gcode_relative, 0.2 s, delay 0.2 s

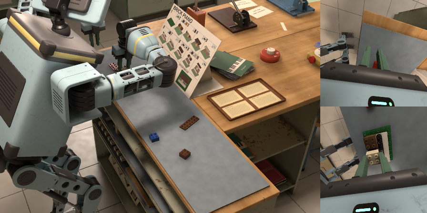R 420 49 904, -7 10 -99, 99 -13 -9, 30. L 429 333 895, 0 0 -100, 99 -13 0, 18. Base. Camera -414 -1357 1993, 46 62 -63, 80 -60 0

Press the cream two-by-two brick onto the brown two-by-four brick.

T1 G91 G1 X-0.1 Y0.1 Z-3.4 A0.0 B0.0 C0.0 S0.0
